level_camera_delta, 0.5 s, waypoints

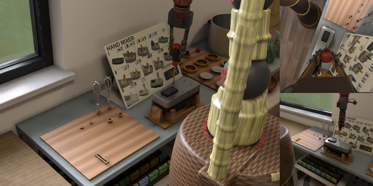R 188 745 1462, 0 100 0, -94 0 34, 30. Base. Camera 1038, 2 55 84, 100 -5 0

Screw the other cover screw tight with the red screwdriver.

R501502499500629500471 B500500500
